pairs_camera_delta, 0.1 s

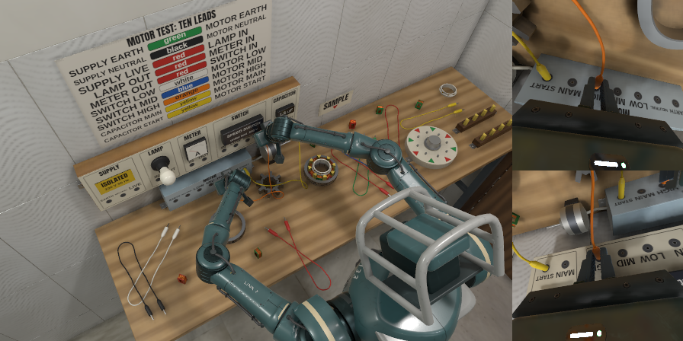R 23 -111 1397, -26 5 96, -88 40 -26, 11. L -111 45 1454, -27 6 96, -87 42 -27, 12. Base. Camera 1288, -1 -56 -83

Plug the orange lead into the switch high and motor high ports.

R: position x=-5 y=-7 z=+5 rotation rx=+0.5 ry=-0.4 rz=+0.1 grip=-11 | L: position x=-5 y=-7 z=+5 rotation rx=+0.5 ry=-0.2 rz=+0.1 grip=-12
